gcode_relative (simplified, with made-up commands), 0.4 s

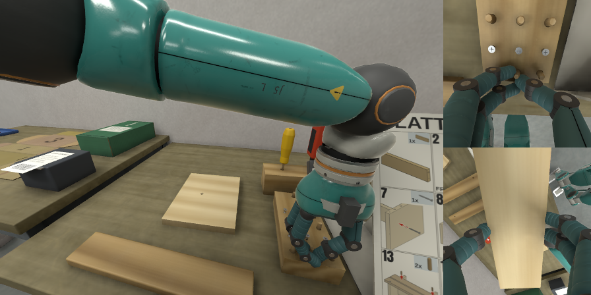R 381 -336 1237, 0 0 -100, -81 59 0, 63, tips 0 -41 145, 12 39 146, -12 39 146. L 373 -150 815, 0 -1 -100, -21 -98 1, 0, tips 0 6 144, 12 -10 146, -12 -2 144. Base. Head 0 22. Camera 201 0 1068, 93 0 -38, 0 -100 0

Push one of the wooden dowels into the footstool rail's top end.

T1 G91 G1 X0.0 Y0.0 Z0.0 A0.0 B0.0 C0.0 S48.0
